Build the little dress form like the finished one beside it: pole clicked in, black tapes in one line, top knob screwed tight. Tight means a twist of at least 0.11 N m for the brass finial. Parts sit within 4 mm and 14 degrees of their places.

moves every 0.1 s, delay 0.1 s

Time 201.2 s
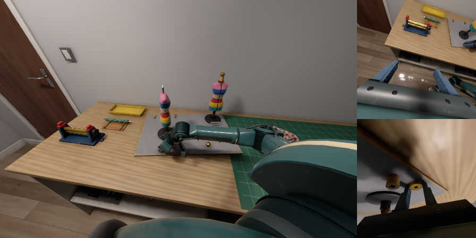C537 R479627353454584529449501414030e578577322 L354555268508578562599498490092e378541172 E472538

hold
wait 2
R502489501e501491505
R502475501e502487507
R502460499500498500500
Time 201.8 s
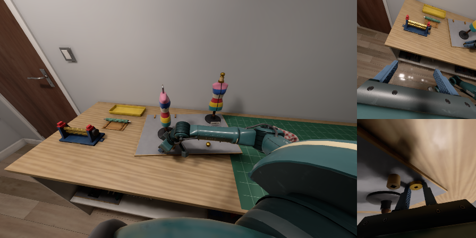C537 R479623353454584529449501414030e578574323 L354555268508578562599498490092e378541171 E472538

R505453496500496500500
R507451495500494500500
R508451494500492500500
R509451494500491500500
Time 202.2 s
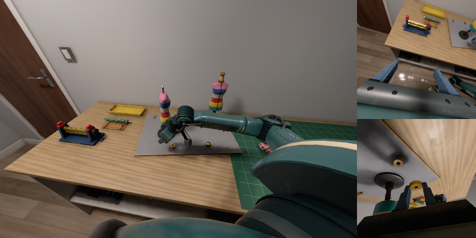C537 R481606352452584526453501412030e581568325 L354554268508578562599498490092e378541172 E472538

R509451495500491500500
R508452498500491500500
R507452502500491500500
R506453508500490500500
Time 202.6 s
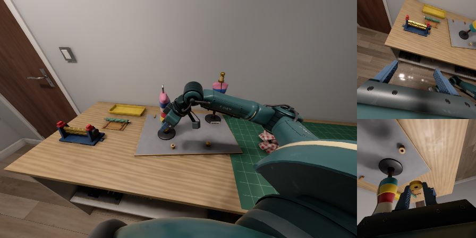C537 R485582350449584519467501406030e584557327 L354554268508578562599498490092e378541172 E472538

R505453514500490500500
R503455520500491500500
R501457524500491500500
R500461528500492500500
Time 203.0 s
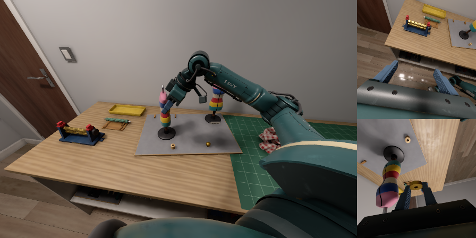C537 R487562357447584511481500402030e578550331 L354554268508578562599498490092e378541172 E472538

R499464529500492501500
R499470526500493501500
R499478520500495500500
R499488511
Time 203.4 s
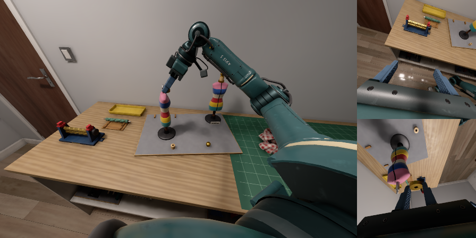C537 R487547368445583504493499400030e569544334 L354554268508578562599498490092e378541172 E472538

R500497504
hold
hold
R496501509
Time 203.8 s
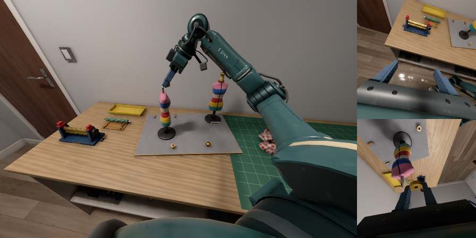C537 R487545370445584503494500400030e569543335 L354554268508578562599498490092e378541172 E472538

R492501518
R490502521
R491503519501501500500
R494503515
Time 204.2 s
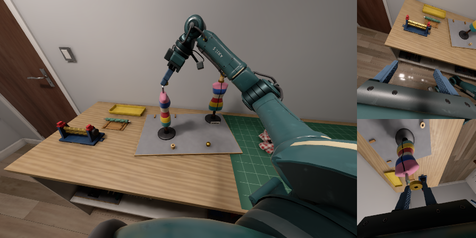C537 R484546377445584503494499400030e562542336 L354555268508578562599498490092e378541172 E472538

R495503511
R497502508
R498502504
R499503502
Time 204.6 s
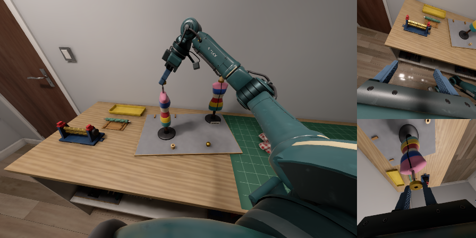C537 R482547381445584504493500400030e560541336 L354555268508578562599498490092e378541172 E472538

R500506500
R500508500
R500509500
R500509500
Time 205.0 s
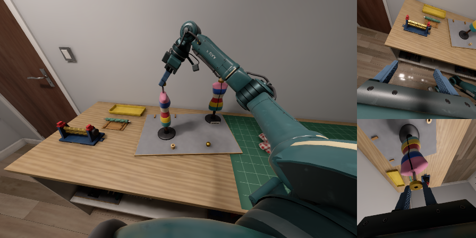C537 R482550381445584504493500400030e560542336 L354554268508578562599498490092e378541172 E472538

R500509500
R500509500
R500508500
R501505500
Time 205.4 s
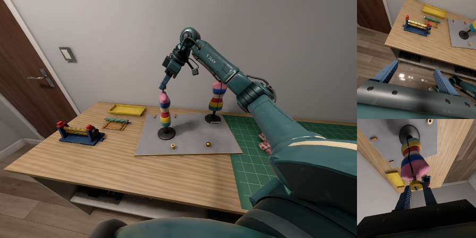C537 R482554381445584504493500400030e562545336 L354554268508578562599498490092e378541172 E472538

hold
hold
R500503500
R500507500
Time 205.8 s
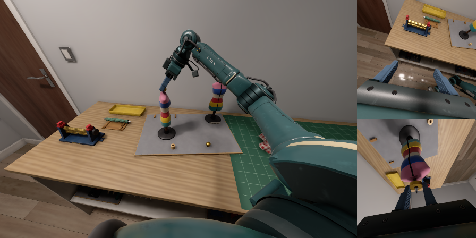C537 R482555381445584504493500400030e562545336 L354555268508578562599498490092e378541172 E472538

R500509500
R500508500
R500506500
hold
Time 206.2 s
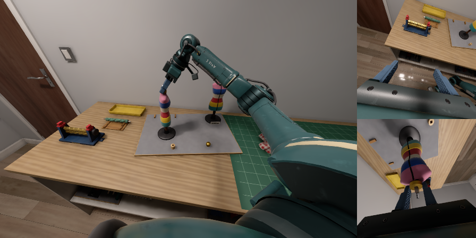C537 R482558381445584504493500400030e563547336 L354554268508578562599498490092e378541172 E472538

hold
R500500500500500500513
hold
hold
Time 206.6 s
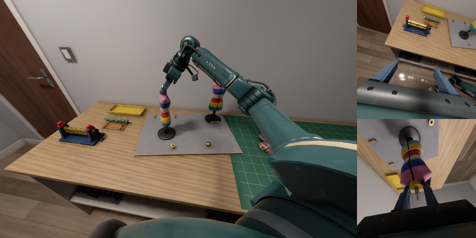C537 R482559381445584504493500400042e563547336 L354554268508578562599498490092e378541172 E472538

hold
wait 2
R507489499
R515478498500500500496
R522477492500503500500
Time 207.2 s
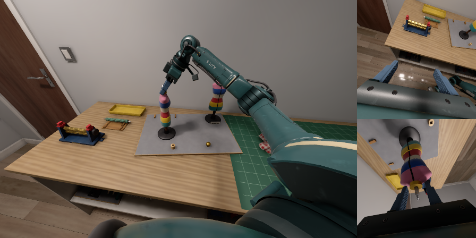C537 R484556381445584504493500400043e565545335 L354555268508578562599498490092e378541172 E472538

R523488486500506500500
R517510479500509500500
R510531475499512500500
R506541474499513499500
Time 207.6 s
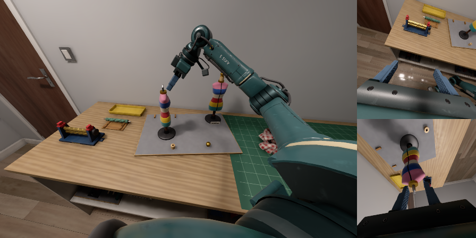C537 R491553376446583509484501401039e573546333 L354554268508578562599498490092e378541172 E472538

R505543474499512499500
R504544476500512500500
R505545478500513500500
R505546480499513500500
